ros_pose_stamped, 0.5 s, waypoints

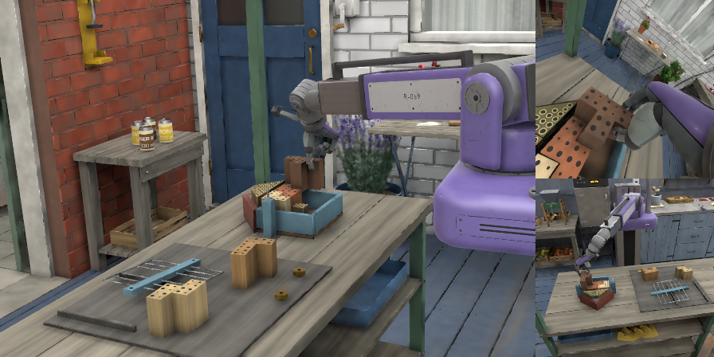R 600 -439 147, 10 -1 -99, -4 -100 1, 27, tips 15 27 122, 24 69 123, 7 69 123, -8 29 64, -17 31 56. Base. Camera -125 1373 674, 41 -87 -28, -91 -42 -5
pose: {position: {x: 0.5996, y: -0.4394, z: 0.1472}, orientation: {x: 0.998, y: -0.022, z: 0.051, w: 0.006}}
gripper: {position: 0.0273}
thumb: {thumb_x: 0.0153, thumb_y: 0.0266, thumb_z: 0.1220}
index: {index_x: 0.0237, index_y: 0.0690, index_z: 0.1227}
middle: {middle_x: 0.0068, middle_y: 0.0688, middle_z: 0.1230}
ring: {ring_x: -0.0078, ring_y: 0.0287, ring_z: 0.0641}
little: {little_x: -0.0169, little_y: 0.0313, little_z: 0.0561}
base: {forward: 0.0000, left: 0.0000, turn_left: 0.000}

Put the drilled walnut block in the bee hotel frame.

pose: {position: {x: 0.5998, y: -0.4394, z: 0.1352}, orientation: {x: 0.998, y: -0.022, z: 0.052, w: 0.007}}
gripper: {position: 0.0127}
thumb: {thumb_x: 0.0175, thumb_y: 0.0534, thumb_z: 0.1110}
index: {index_x: 0.0226, index_y: 0.0564, index_z: 0.1198}
middle: {middle_x: 0.0053, middle_y: 0.0550, middle_z: 0.1180}
ring: {ring_x: -0.0080, ring_y: 0.0290, ring_z: 0.0630}
little: {little_x: -0.0165, little_y: 0.0313, little_z: 0.0568}
